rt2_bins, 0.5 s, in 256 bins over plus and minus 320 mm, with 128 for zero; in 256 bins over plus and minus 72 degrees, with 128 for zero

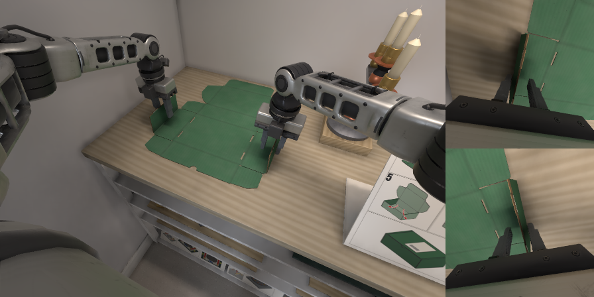R 524 66 50, 0 5 -100, -3 -100 -5, 33. L 534 434 50, 0 -5 -100, -3 -100 5, 33. Base. Head 24 48. Camera 112 32 475, 61 27 -74, 41 -91 0

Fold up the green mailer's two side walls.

0 128 125 126 125 128 128 254 128 131 126 131 128 128 254 128 128 128 128 128
